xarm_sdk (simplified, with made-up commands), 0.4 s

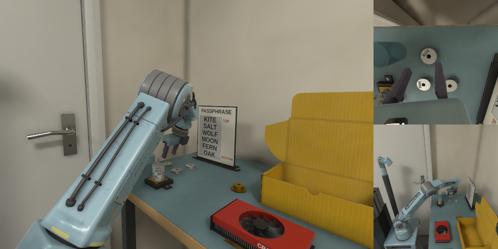R 575 305 910, -7 37 -93, 98 20 1, 51. Base. Camera 74 -295 1125, 69 71 -12, 72 -69 1
arm.set_servo_cartesian([574.8, 304.6, 909.9, 179.5, -21.8, 101.6])
arm.set_gripper_position(602)
base.move(0.0, 0.0, 0.0)

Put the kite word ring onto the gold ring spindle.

arm.set_servo_cartesian([575.6, 312.6, 887.4, 179.5, -21.8, 101.5])
base.move(0.0, -0.2, 0.0)
